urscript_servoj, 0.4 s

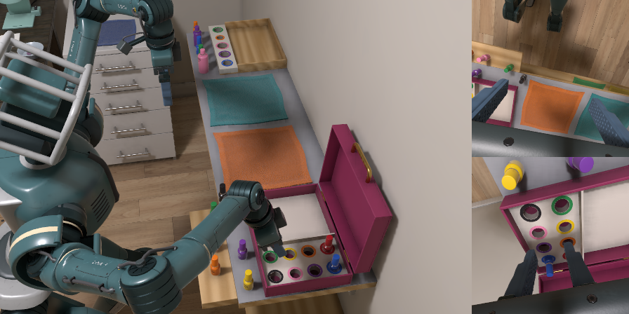R joints 128 40 -124 102 -83 64 -123, 533 -196 922, 39 0 -92, 0 100 0, 37. L joints 158 35 -112 96 -35 105 -122, 317 154 1155, 0 0 -100, 0 100 0, 110. Torso joints 250. Base. Camera 318 -872 1910, 12 70 -70, 99 -17 -1
servoj([2.2372, 0.6897, -2.1726, 1.7852, -1.4410, 1.1130, -2.1424]) # right
rq_move(169) # right
servoj([2.7529, 0.6065, -1.9525, 1.6773, -0.6032, 1.8379, -2.1245]) # left
rq_move(0) # left
set_torso([0.250])
set_base([0.000, 0.000, 0.0000])

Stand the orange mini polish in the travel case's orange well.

servoj([2.3259, 0.7883, -2.1439, 2.1114, -1.4990, 1.1764, -1.9087]) # right
rq_move(168) # right
servoj([2.7532, 0.6056, -1.9523, 1.6765, -0.6035, 1.8383, -2.1247]) # left
